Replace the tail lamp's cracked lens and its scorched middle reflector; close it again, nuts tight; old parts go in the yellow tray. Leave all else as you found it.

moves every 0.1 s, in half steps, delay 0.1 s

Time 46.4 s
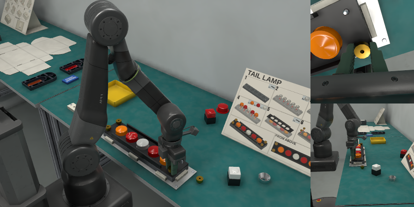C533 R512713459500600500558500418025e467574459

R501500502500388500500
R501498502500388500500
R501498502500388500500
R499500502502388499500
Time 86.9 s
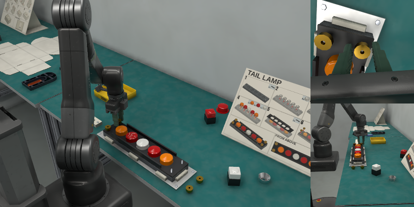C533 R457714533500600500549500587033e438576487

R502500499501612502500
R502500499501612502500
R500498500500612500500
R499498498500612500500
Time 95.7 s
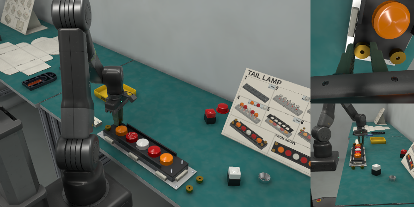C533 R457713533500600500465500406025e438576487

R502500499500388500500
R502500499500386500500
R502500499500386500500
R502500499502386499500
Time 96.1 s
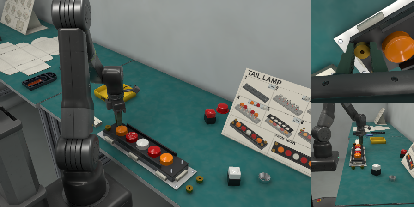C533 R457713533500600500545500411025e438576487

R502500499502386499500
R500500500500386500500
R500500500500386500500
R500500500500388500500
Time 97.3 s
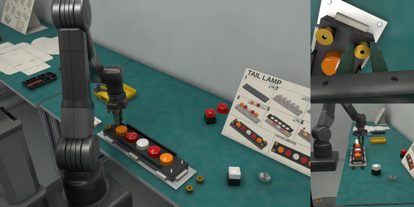C533 R457713533500600500516500599025e438576487

R499500498500388500500
R499500498500388500500
R499500498500388500500
R499500498500386500500
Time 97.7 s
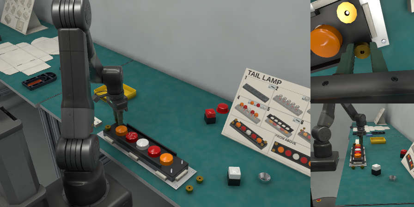C533 R457713533500600500438500579025e438576486

R499500498500394500510
R499500498500434500508
R499500498500476500500
hold
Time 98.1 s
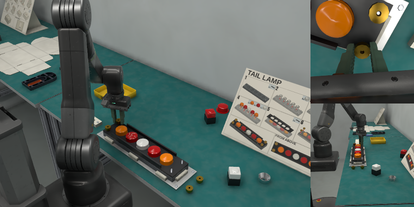C533 R457713533500600500404500529025e438576486

hold
hold
hold
hold
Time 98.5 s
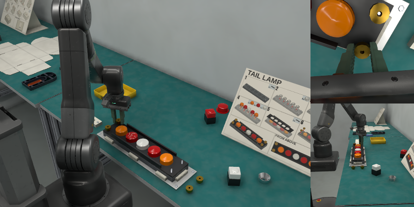C533 R457713533500600500404500529032e438576486

R502498499500508500500
R502498499500546500500
R500500500500588500500
R499500498500608500500
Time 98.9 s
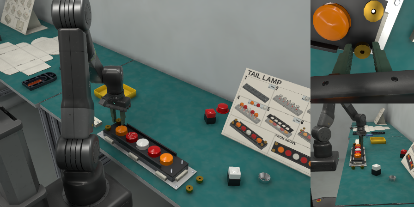C533 R457713533500600500419500559033e438576487

R499498498500612500500
R501498498500612500500
R502500499500612500500
R500500500500612500500
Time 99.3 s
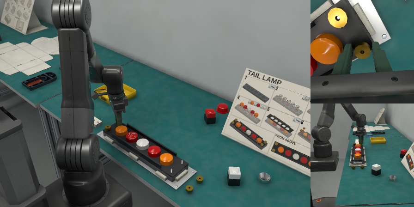C533 R457713533500600500478500598033e438576486

R499500498500612500500
R499498498500612500500
R499498498500614500500
R499500498500614500500
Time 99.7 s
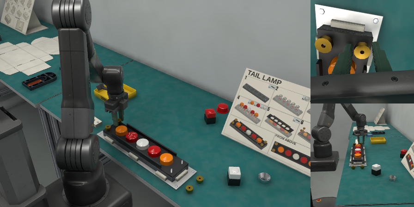C533 R457713533500600500558500582033e438576487

R501500498500612500500
R502500499500612500500
R500498500500612500500
R499498498500612500500
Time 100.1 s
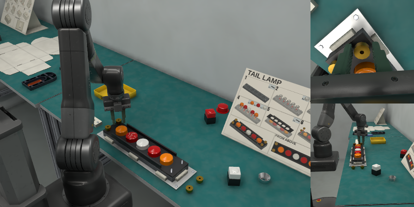C533 R458713533500600500599500512033e438576487

R499498498500612500500
R499500498500612500500
R499500498500612500500
R501500498500612500500
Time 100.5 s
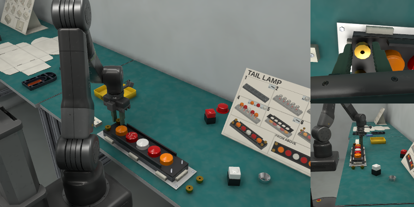C533 R457713533500600500576500435033e438576487

R502500499500614500500
R500498500500614500500
R499498498502612499500
R499500498502612499500
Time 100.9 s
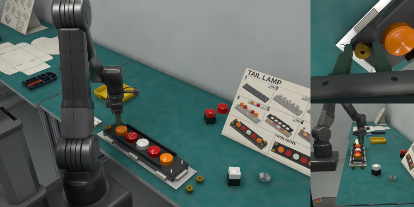C533 R457713533500600500491500400033e438576486

R501500498501612502500
R500498500501612502500
R500498500500604500500
R499500498500566500500
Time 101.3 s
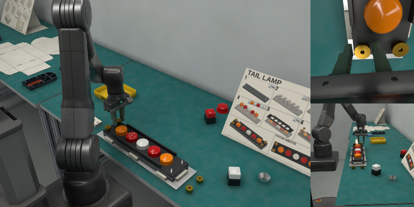C533 R457713533500600500428500431033e438576486

R501500498500524500500
hold
R500498500500500500468
hold
R499500498
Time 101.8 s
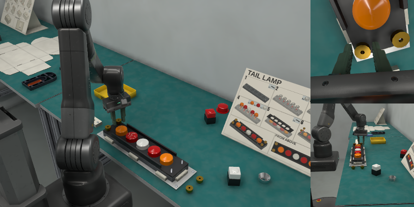C533 R457713533500600500415500447033e438576486

hold
hold
hold
R501500498500454500500
R501500498500408500500
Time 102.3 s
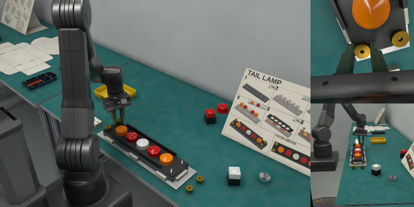C533 R457713533500600500415500447025e438576486

R501500498500388500500
R501500498500386500500
R501500498502388499500
R501500498502388499500
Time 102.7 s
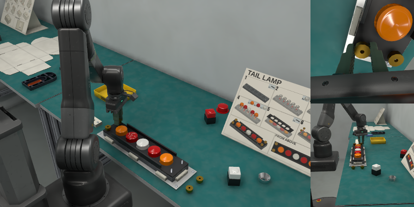C533 R457713533500600500485500401025e438576486

R501500498500388500500
R502500499500388500500
R502500499502388499500
R500500500502386499500
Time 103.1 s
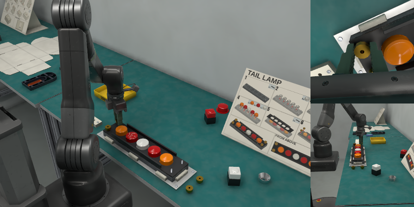C533 R457713533500600500554500416025e438576486

R500500500500386500500
R500500500500388500500
R500500500502388499500
R500500500502388499500
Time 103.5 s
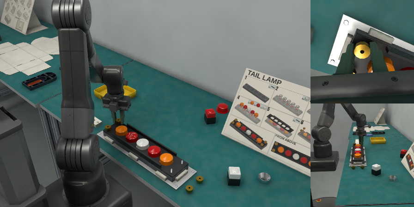C533 R457713533500600500599500484025e438576486

R500500500500388500500
R500500500500388500500
R500500500500386500500
R500500500500386500500
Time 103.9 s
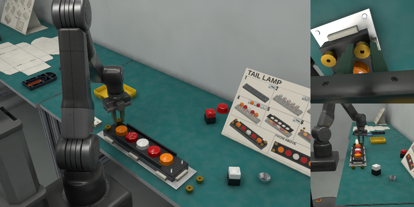C533 R458713533500600500578500562025e438576486

R499500498502388499500
R499500498502388499500
R499500498500388500500
R499500498500388500500
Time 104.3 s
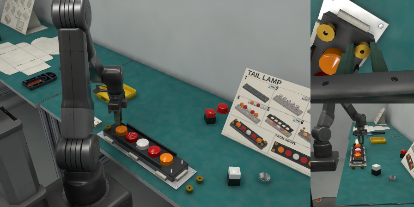C533 R458713533500600500506500600025e438576486

R499500498500388500500
R499500498500386500500
R499500498500386500500
R499500498500396500510
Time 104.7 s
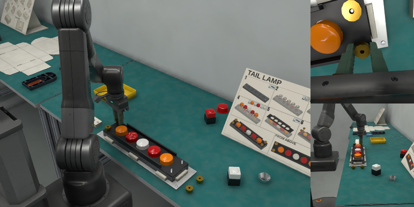C533 R458713533500600500430500571025e438576486

R499500498500434500507
hold
R499500498500496500500
R499498498500508500500
